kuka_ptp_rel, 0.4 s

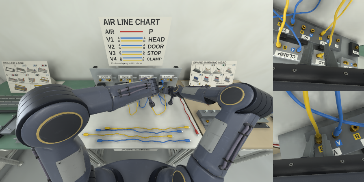R joints 10 32 2 96 11 5 -20, 644 -251 78, 73 17 -66, 1 97 26, 14. L joints -58 33 -15 92 -54 57 93, 505 -25 210, 67 18 -72, -36 93 -9, 25. Torso joints 455. Base. Camera 54 -2 626, 74 -1 -67, -1 -100 0

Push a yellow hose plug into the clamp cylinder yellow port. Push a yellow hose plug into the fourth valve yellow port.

R: PTP_REL {A1 0.19, A2 -0.38, A3 0.16, A4 0.57, A5 0.04, A6 -0.12, A7 0.04}
R: GRIP(24.9)
L: PTP_REL {A1 0.05, A2 0.03, A3 0.01, A4 -0.06, A5 0.02, A6 -0.02, A7 -0.06}
